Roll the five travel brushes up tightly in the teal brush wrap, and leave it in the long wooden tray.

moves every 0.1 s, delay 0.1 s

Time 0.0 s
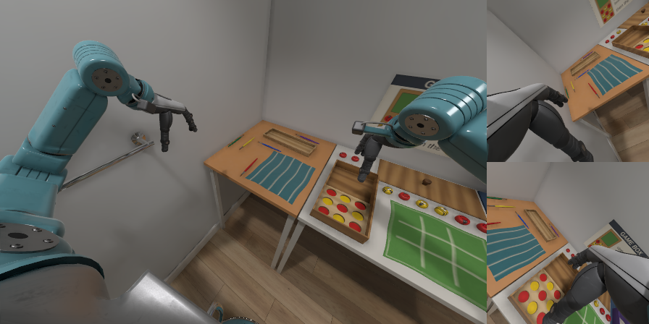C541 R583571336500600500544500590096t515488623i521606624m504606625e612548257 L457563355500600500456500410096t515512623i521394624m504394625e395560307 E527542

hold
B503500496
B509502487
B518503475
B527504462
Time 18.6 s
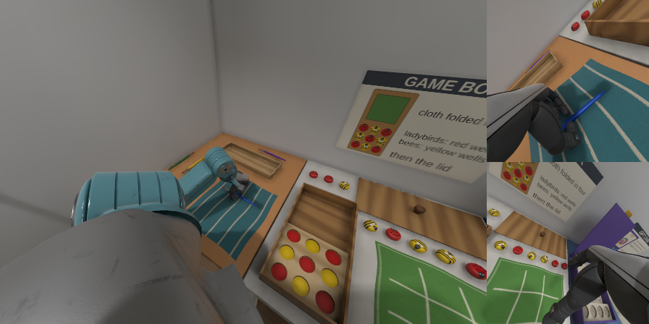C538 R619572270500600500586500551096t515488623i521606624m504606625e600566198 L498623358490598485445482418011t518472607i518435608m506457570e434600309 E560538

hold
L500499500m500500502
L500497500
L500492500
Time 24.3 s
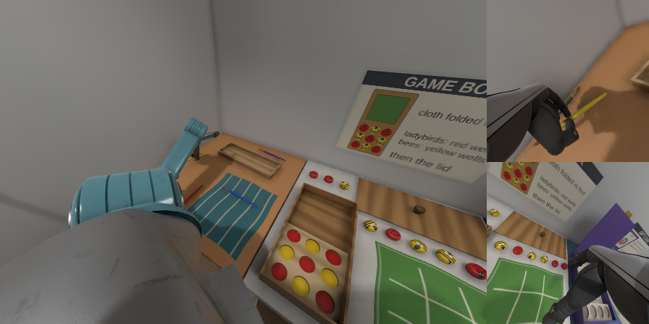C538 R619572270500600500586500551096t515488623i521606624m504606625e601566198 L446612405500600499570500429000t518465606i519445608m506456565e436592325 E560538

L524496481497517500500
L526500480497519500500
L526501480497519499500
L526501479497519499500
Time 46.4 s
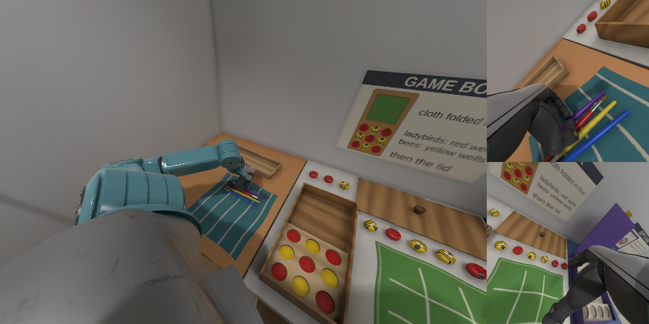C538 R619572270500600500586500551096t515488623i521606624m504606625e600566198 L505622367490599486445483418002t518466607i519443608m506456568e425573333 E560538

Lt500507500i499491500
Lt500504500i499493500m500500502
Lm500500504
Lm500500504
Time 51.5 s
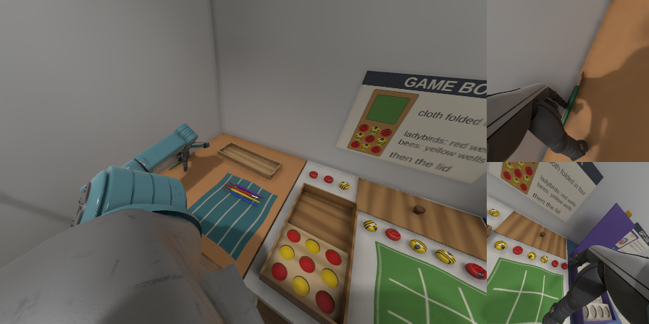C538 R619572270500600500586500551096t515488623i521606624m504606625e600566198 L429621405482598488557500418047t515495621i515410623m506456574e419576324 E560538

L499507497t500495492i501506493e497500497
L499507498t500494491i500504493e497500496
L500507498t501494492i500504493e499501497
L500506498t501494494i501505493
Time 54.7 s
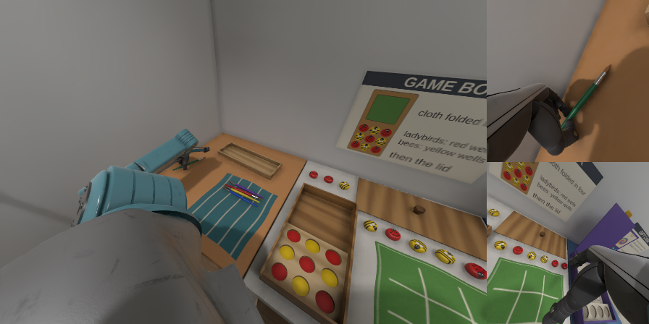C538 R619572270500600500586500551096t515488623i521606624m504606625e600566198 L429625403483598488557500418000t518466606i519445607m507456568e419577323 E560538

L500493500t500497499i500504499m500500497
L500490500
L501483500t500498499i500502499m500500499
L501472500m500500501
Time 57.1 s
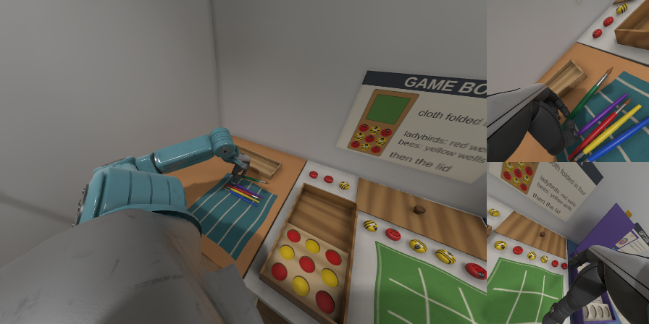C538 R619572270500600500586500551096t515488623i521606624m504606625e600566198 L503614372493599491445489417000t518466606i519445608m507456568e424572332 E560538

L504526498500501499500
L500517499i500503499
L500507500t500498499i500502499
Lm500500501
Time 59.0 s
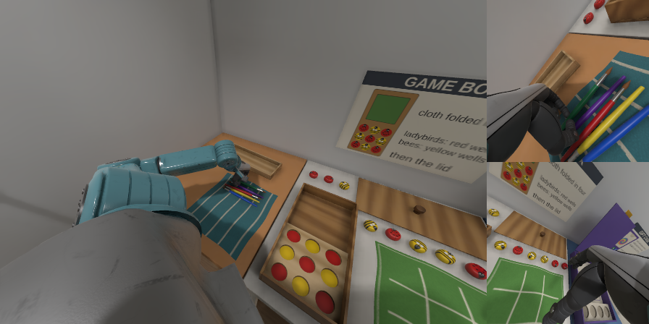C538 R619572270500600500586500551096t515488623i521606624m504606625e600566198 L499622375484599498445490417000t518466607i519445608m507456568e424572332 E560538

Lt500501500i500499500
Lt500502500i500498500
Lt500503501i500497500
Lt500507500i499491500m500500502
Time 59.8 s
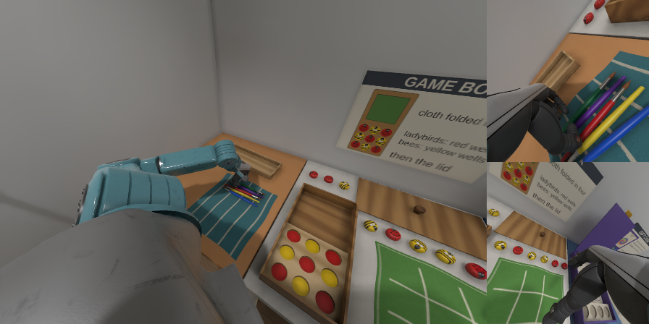C538 R619572270500600500586500551096t515488623i521606624m504606625e600566198 L499622375484599498445490417013t518473607i518434608m507456573e424572332 E560538

L499498500m499500501
L499495500
L500489500m500500501
L501481500
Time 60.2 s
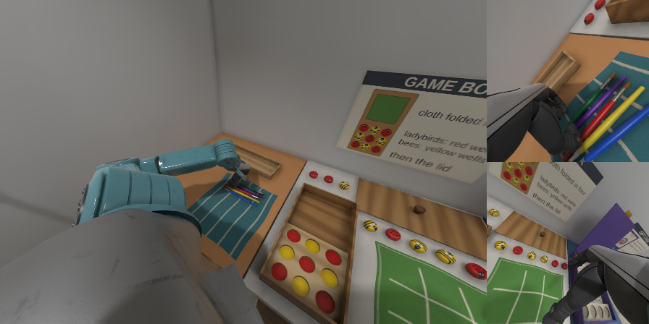C538 R619572270500600500586500551096t515488623i521606624m504606625e600566198 L499621375484599498445489417013t518473607i518434608m506456574e424572332 E560538

L502475500
L504472500499501498500
L509469500498502495500
L514466500497504491500e503494506
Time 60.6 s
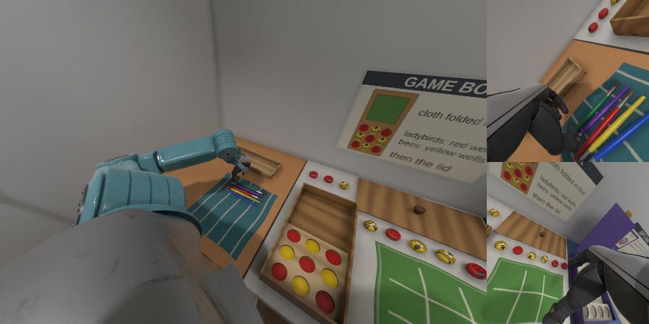C538 R619572270500600500586500551096t515488623i521606624m504606625e600566198 L500610375486599497444490417013t518473607i518434608m506456574e425570334 E560538

L513472500497504491500e502496504
L507486500498502495500
hold
L500500500
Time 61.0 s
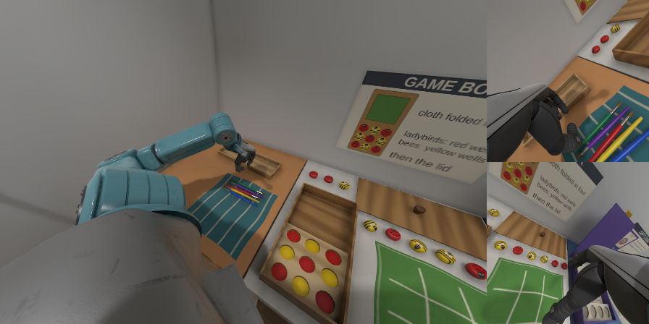C538 R619572270500600500586500551096t515488623i521606624m504606625e600566198 L505601375496600494440493420013t518473607i518434608m506456574e425569335 E560538

hold
hold
L501500499500501500500
L505500497500503499500e504506500
L510499494500507499500e509512500
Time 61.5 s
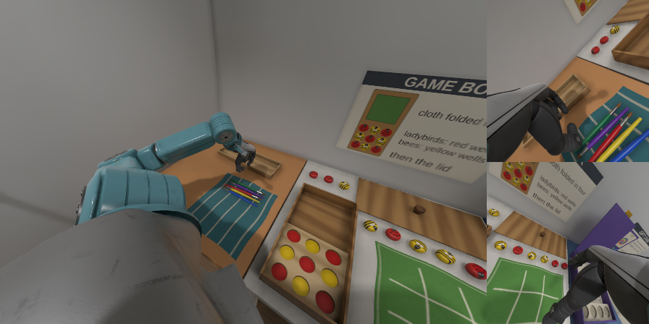C538 R619572270500600500586500551096t515488623i521606624m504606625e601566198 L506601374496600494439493421013t518473607i518434608m506456574e426570335 E560538

L516497490500510499500e514517501
L521494487500513499500e519518503
L525493484500515498500e522519504
L528491483501517497500e525518505
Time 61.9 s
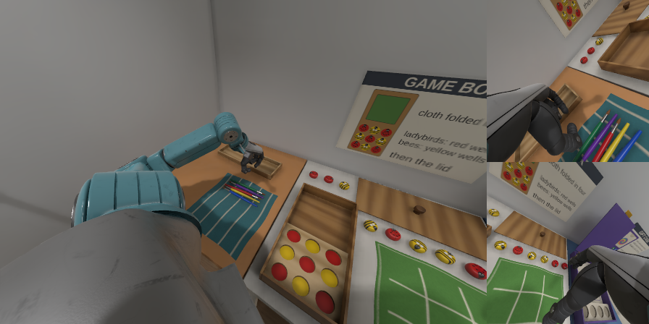C538 R619572270500600500586500551096t515488623i521606624m504606625e600566198 L514599369497600495426495433013t518473607i518434608m506456574e433577336 E560538

L528489484502517497500e526517505
L525488486503516498500e525513505
L519490488502512498500e520509504
L512493492501508499500e513505502
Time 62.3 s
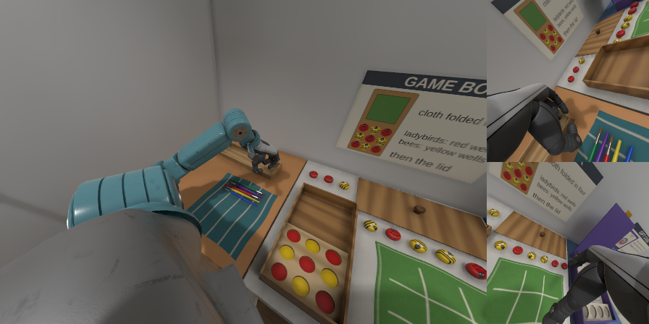C538 R619572270500600500586500551096t515488623i521606624m504606625e600566198 L524594363499600499413499451013t518473607i518434608m506456574e443583338 E560538

L506497496501504499500
hold
hold
hold
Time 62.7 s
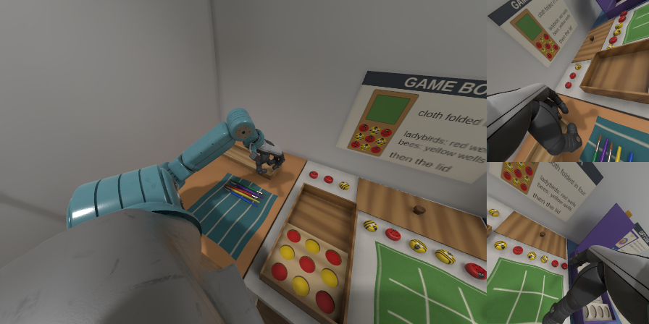C538 R619572270500600500586500551096t515488623i521606624m504606625e600566198 L526594362500600500411500454013t518473607i518434608m506456574e445584338 E560538

Le503504499
Le512514495
Le522523490
Le527525487
Le529523486
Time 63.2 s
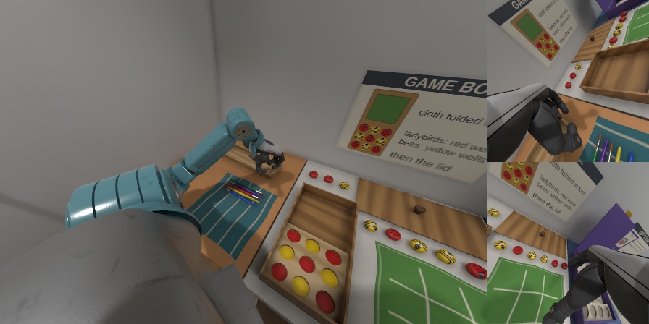C538 R619572270500600500586500551096t515488623i521606624m504606625e600566198 L526593362500600500411500454013t518473607i518434608m506456574e452591335 E560538

R500500500 Le530521486
Le524515490
hold
hold
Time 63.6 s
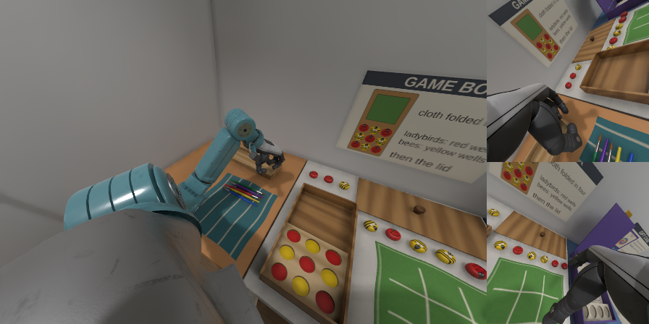C538 R619572270500600500586500551096t515488623i521606624m504606625e600566198 L526593362500600500411500454013t518473607i518434608m506456574e461598330 E560538

hold
B499501504
B499503514
B499505528
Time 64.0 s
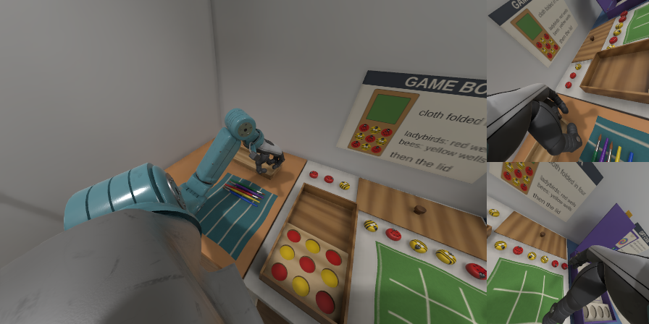C538 R619572270500600500586500551096t515488623i521606624m504606625e600566200 L526593362500600500411500454013t518473607i518434608m506456574e460597331 E560538

B498507541
B498510552
B497512561
B497513567
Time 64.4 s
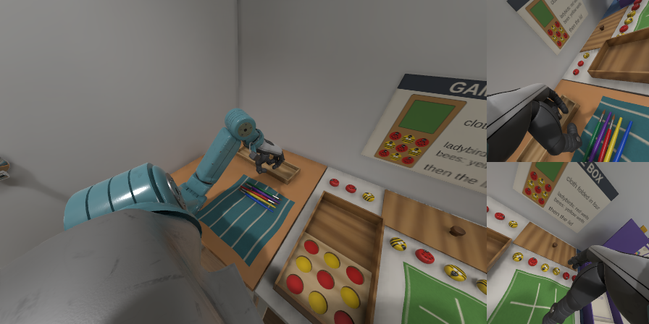C538 R619572270500600500586500551096t515488623i521606624m504606625e600566202 L526593362500600500411500454013t518473607i518434608m506456574e457597331 E560538

B496513571
B496513573
B496513572
B497513567
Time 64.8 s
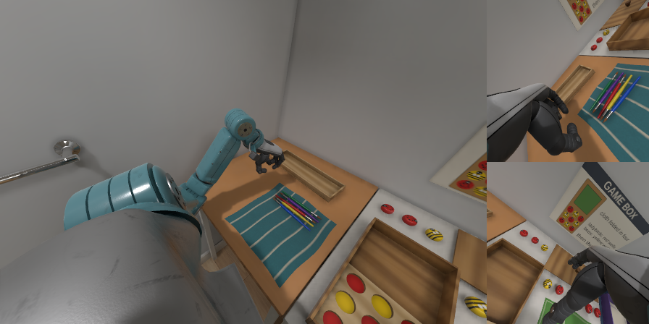C538 R619572270500600500586500551096t515488623i521606624m504606625e600566202 L526593362500600500411500454013t518473607i518434608m506456574e457597331 E560538

B497512560
B498509551
B498507540
R501500499500500500500 B499505527
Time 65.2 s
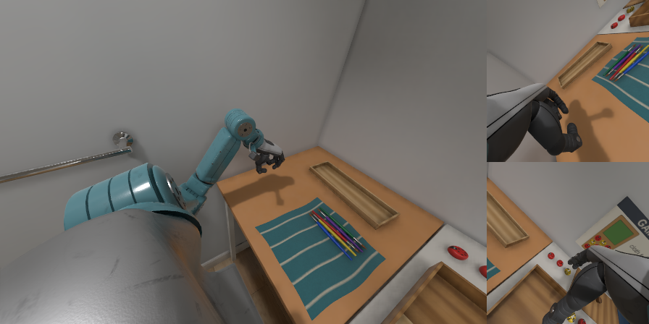C538 R619572270500600500586500551096t515488623i521606624m504606625e601566200 L526593362500600500411500454013t518473607i518434608m506456574e459597330 E560538

B499503514
hold
hold
hold
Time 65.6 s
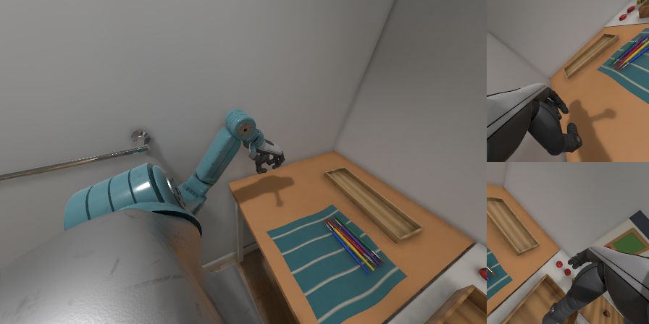C538 R619572270500600500586500551096t515488623i521606624m504606625e601566198 L526593362500600500411500454013t518473607i518434608m506456574e461598331 E560538

hold
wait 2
E498500
E481502
E452504
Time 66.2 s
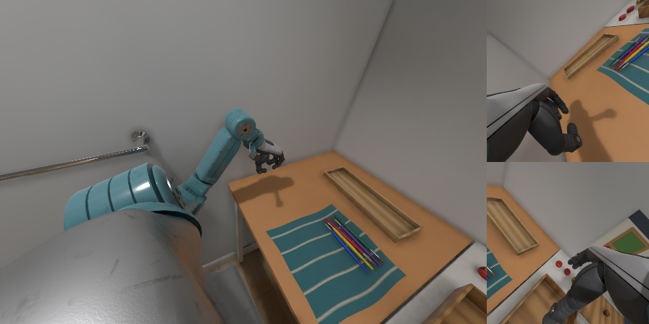C538 R619572271500600500586500551096t515488623i521606624m504606625e601566199 L525593362500600500411500454013t518473607i518434608m506456574e460597330 E559538

E418506
E389508
E370510
E366510
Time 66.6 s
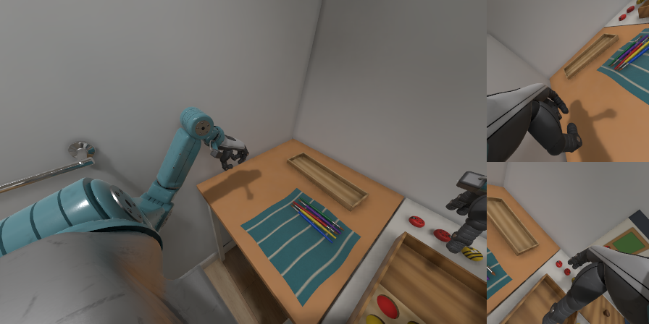C540 R597571309500600500562500578096t515488623i521606624m504606625e606565236 L478593362500600500434500425013t518473607i518434608m506456574e428597309 E539540

E376509
E400507
E435505
hold
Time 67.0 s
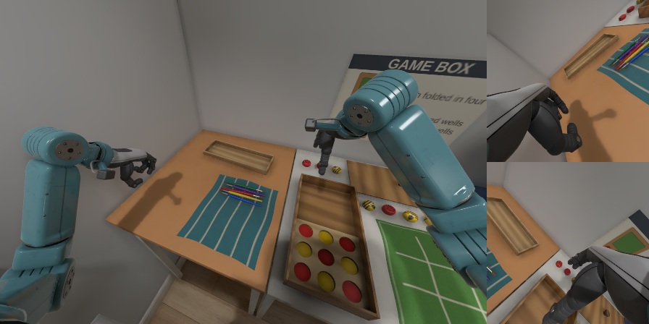C542 R547571346500600500515500599096t515488623i521606624m504606625e591565286 L417592332500600500479500402013t518473607i518434608m506456574e400596262 E509542

hold
hold
hold
hold
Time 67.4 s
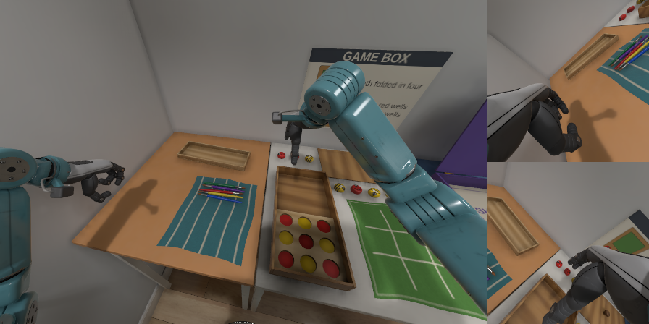C542 R538571349500600500508500600096t515488623i521606624m504606625e587564293 L410592326500600500487500401013t518473607i518434608m506456574e398596254 E505543

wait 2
Re507492500
Re517480501
Re522471500
Re521468499
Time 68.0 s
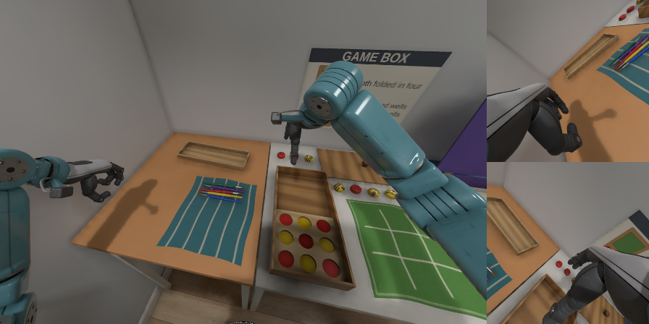C542 R538571349500600500508500600096t515488623i521606624m504606625e592557293 L410592326500600500487500401013t518473607i518434608m506456574e398596254 E505543

Re518467499
Re516467498
Re513466497
Re511465496
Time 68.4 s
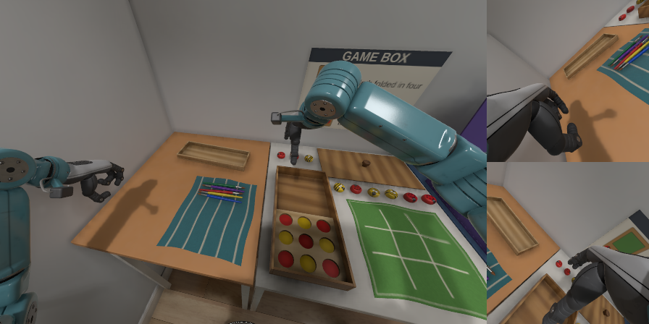C542 R538571349500600500508500600096t515488623i521606624m504606625e599543292 L410592326500600500487500401013t518473607i518434608m506456574e398596254 E505543

Re508465496
Re505471496
hold
hold
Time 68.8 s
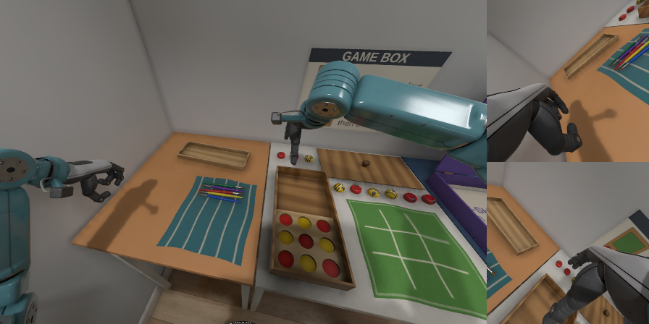C542 R538571349500600500508500600096t515488623i521606624m504606625e601532291 L410592326500600500487500401013t518473607i518434608m506456574e398596254 E505543

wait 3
Li500499500
Lt500503504i498495506
Lt500514514i497483515
Lt501525517i497470515
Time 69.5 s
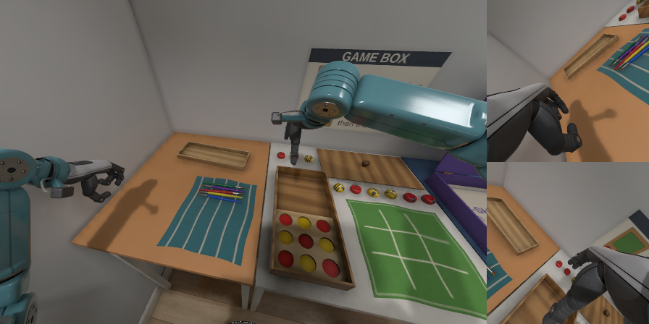C542 R538571349500600500508500600096t515488623i521606624m504606625e601533291 L410592326500600500487500401017t518475610i516430613m506456574e398596254 E505543

Lt501533511i500471508
Lt499525502
Lt497513498i501492498
Li500497499
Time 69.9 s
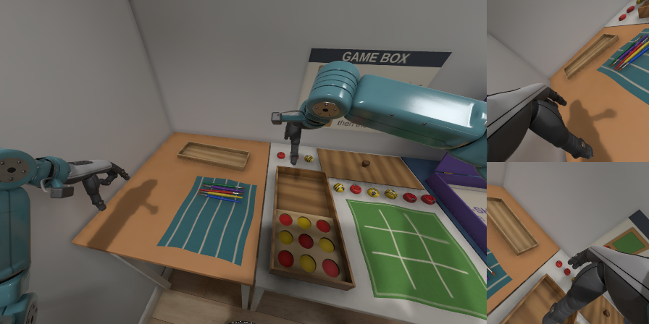C542 R538571349500600500508500600096t515488623i521606624m504606625e601533291 L410592326500600500487500401068t518509624i515397625m506456574e398596254 E505543

hold
Lt499501500i500499500
hold
Ri499500500m500490500
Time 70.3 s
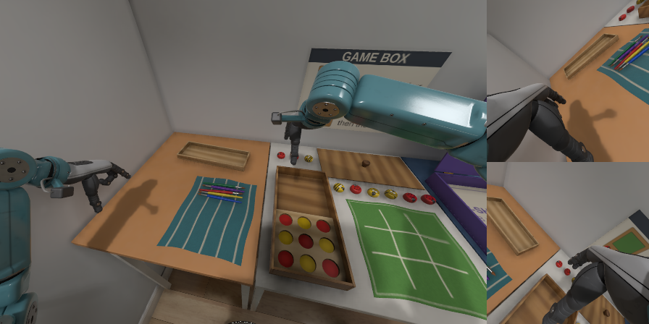C542 R538571349500600500508500600096t515488623i521606624m504606625e601533291 L410592326500600500487500401072t515512623i515394624m506456574e398596254 E505543

Ri497500500m500466493
Ri495500500m501446471
Ri495500500m502452457
Rm502475463
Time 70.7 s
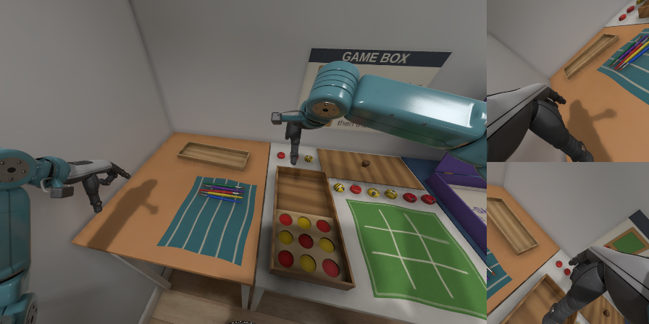C542 R538571349500600500508500600075t515488623i516605624m505551597e601533291 L410592326500600500487500401072t515512623i515394624m506456574e398596254 E505543

hold
Rm500498493
Rm500500495
Rm500500496
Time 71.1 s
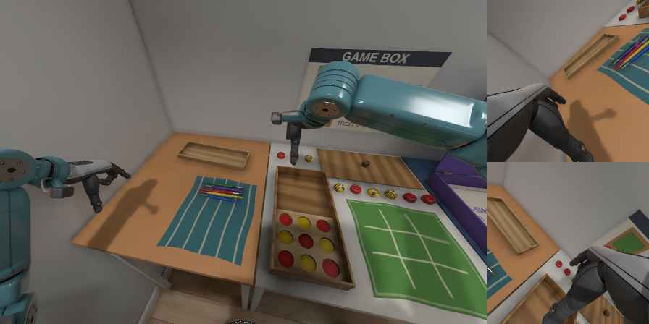C542 R538571349500600500508500600072t515488623i515605624m506543577e601533291 L410592326500600500487500401072t515512623i515394624m506456574e398596254 E505543

hold
hold
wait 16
R496505501500494500500t500505502i500489502 L507502505500506500500t500495501i500505501e494496501
R491510502500488500500t500511502i500483502 L515504511500513500500t500489502i500511502e488491502
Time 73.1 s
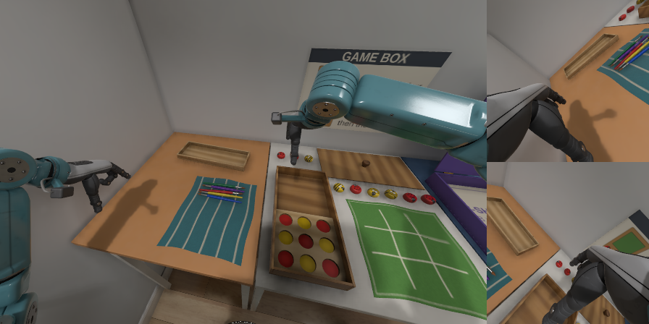C542 R538571349500600500505500600069t515489623i515602625m506544575e601533291 L411592326500600500484500401070t515511623i515396624m506456574e398596254 E505543

R490513502500486500500t500511501i500485501 L519505514500516500500t500488501i500512501e486487504
R489513502500486500500t500512500i500489500 L518505513500516500500t500488500i500513500e488487505
R489513502500486500500t500510500i500489500 L518505512500516500500t500490500i500511500e494491508
R489513502500486500500t500510500i500489500 L518505513500515499500t500489500i500512500
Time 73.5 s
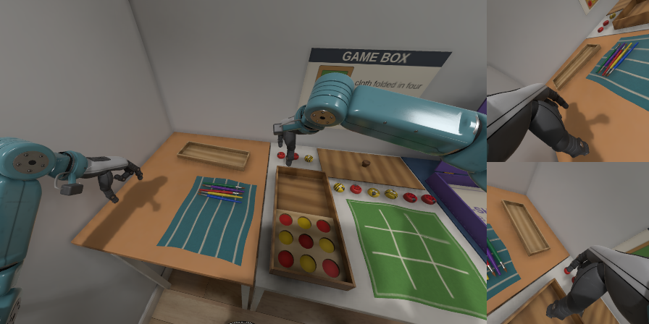C542 R533577350500600500484500599044t515504625i515583626m506544575e601536291 L419595332499600500461500408046t515495625i515413625m506456574e393590257 E505543

R490512503500486500500t500511500i500489500 L518505514500515499500t500488500i500512500
R490512502500485501500t500510500i500489500 L518505513501516500500t500490500i500512500
R489513502500485501500t500509500i500494500 L518505513501516500500t500491500i500511500
R489513502500486500500t500509500i500495500e498505501 L518505513500516500500t500491500i500505500
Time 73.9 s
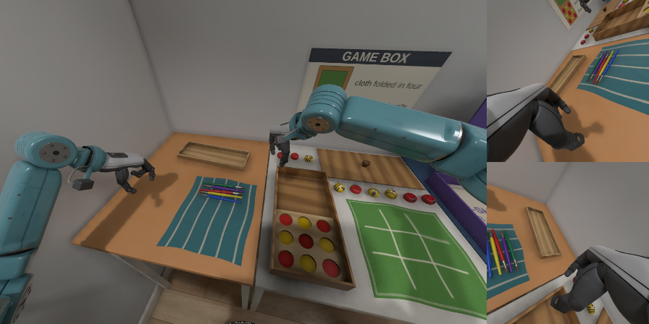C542 R529582351500600500464500593026t515516625i515571626m506543574e601540292 L426597338499600500441500419026t515483625i515428626m506456574e395589263 E505543

R489513502500486500500t500506500i500498500 L518505514500515499500t500499500
R490511503501486500500t500502499i500494499m500500499 L518505513500515499500t500497499i500506499m500500499
R490512502500486500500t500502500i500499500m500501500 L518505513500515500500t500498500i500502500m499500500
R489513502500486500500t500502500i500499500m500501500 L518505513500516500500t500498500i500501500
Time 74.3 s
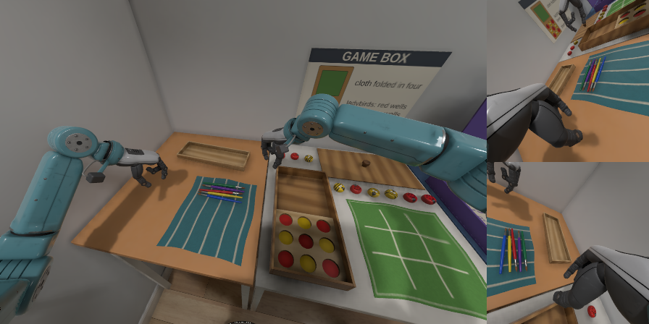C542 R524587352500600500445500584018t515522624i515567625m506544574e599542293 L434599343500600500425500434019t515478624i515433625m506456574e398587271 E505543

R489513502500486501500t500506499i500496499m500500499 L518505513500516500500t500494499i500504499m500500499
R490512502500486501500t500501500i500501500m500499500 L518505513500516500500t500499500i500501500m501500500
R490512502500486500500t500501500 L519505513501515500500t500496499i500503499
R489512502500486500500m500500501 L518505513501515500500t500500501i500497500m500500501
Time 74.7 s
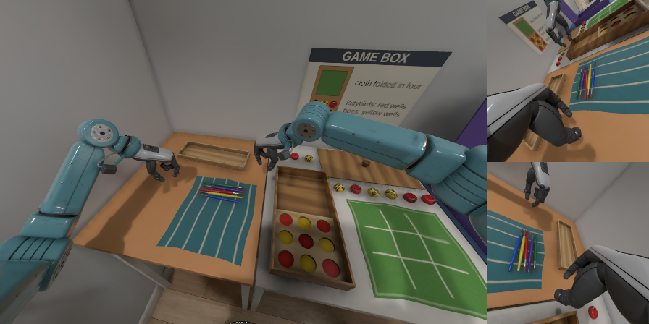C542 R520592353500600500429500570015t515525624i516567625m506543574e596546294 L442601349500600500411500454015t515475624i516434625m507456574e404585280 E505543

R489513502500486500500 L518505513500515500500
R489513502500485500500 L518505513500516500500t500501500
R490512502500485500500 L518505513500516500500
R489512502500486500500 L518505513500515500500
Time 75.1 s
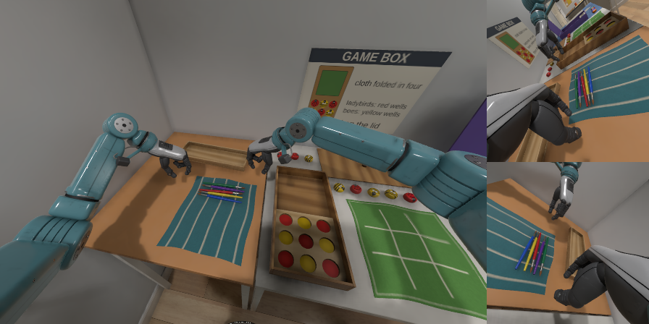C542 R515598354500600500416500554016t515525624i516568626m506543574e590550295 L449603354500600500403500475016t515475624i516432625m506456574e411582288 E505543

R490512502501486500500 L518505513500515500500
R490512502501486500500 L518505513500515500500
R491511502500486500500 L517505512500516500500
R492511502500486500500 L516505512500516500500
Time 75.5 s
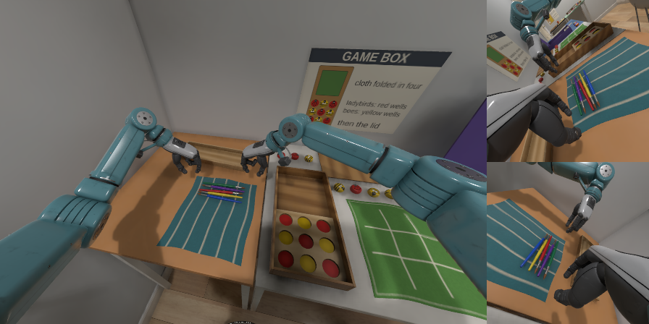C542 R511603355500600500407500536016t515525624i516568626m506543574e584554297 L457605360500600499400500498016t515475624i516432625m506456574e419576297 E505543

R493511501500487500500 L514505510500515500500
R493512501500489500500 L512506509501514500500
R494516501500493500500 L510511507501509500500
R495518502e491505500 L508515506
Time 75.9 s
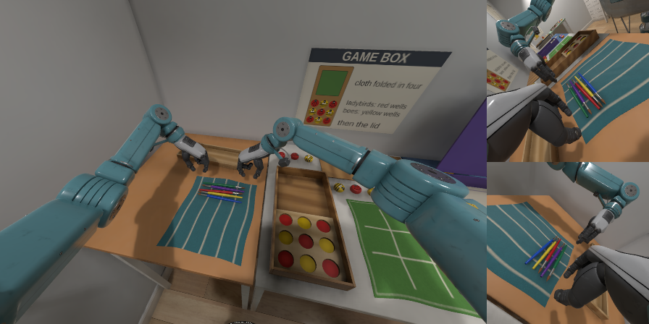C542 R508608355500600500402500520016t515525624i516568626m506543574e577557298 L462609364500600500401500517016t515475624i516432625m506456574e428569303 E505543

R498513501 L505512504
R499506501 L503506502
R499503500
L500501500
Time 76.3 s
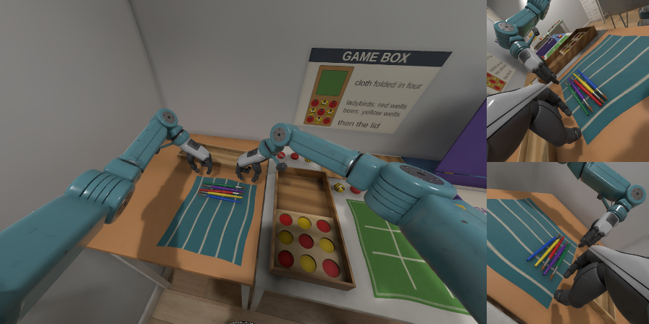C542 R507612355500600500402500520016t515525624i516568626m506543574e575558298 L463612365500600500402500517016t515475624i516432625m506456574e430568304 E505543

R500500500
hold
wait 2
R505505500 L497506501
R509511500 L495512502
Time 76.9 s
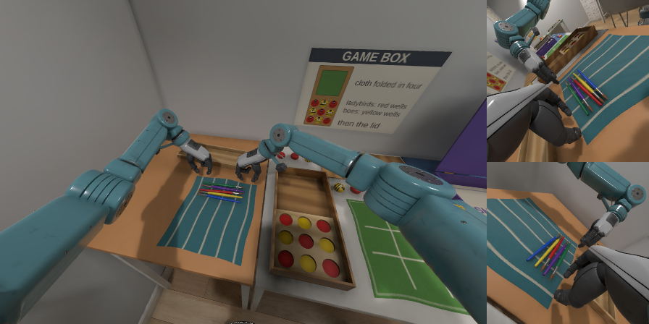C542 R508613355500600500402500520016t515525624i516568626m506543574e576558298 L463613365500600500401500517016t515475624i516432625m506456574e430568303 E505543

R508514499500499500500 L496515502
R504513500 L499513501
R502511500 L500510500
R501509500 L500508500
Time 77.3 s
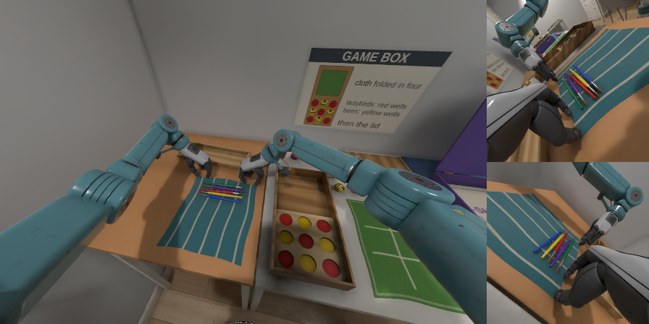C542 R510618355500600500402500519016t515525624i516568626m506543574e576561297 L462618365500600500401500517016t515475624i516432625m506456574e431568304 E505543

R500505500
L500503500t500497500i500501500
Ri499500500 Lt500493499i500505499m500500498
Rt499501500 Lt501489498i501508498m500500497
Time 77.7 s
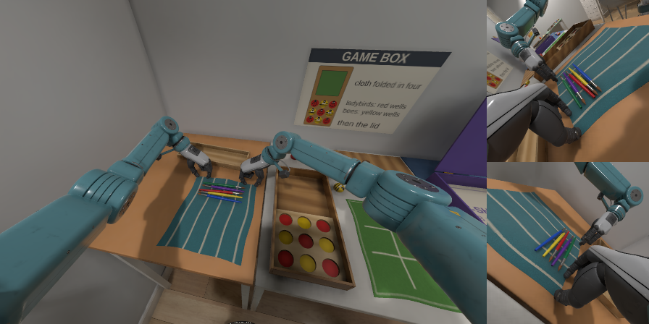C542 R510619356500600500402500520016t515525624i516568625m506543574e576562297 L462619366500600500401500517013t515473624i516433625m506456574e432568304 E505543

Ri499501500 Lm500500497
Lt500496499i500504499m500500497
Rt500504500i500496500 Lt500497500i500503500m500500497
R500503500t500505500i500495500 L500502500t500498500i500503500m500500497
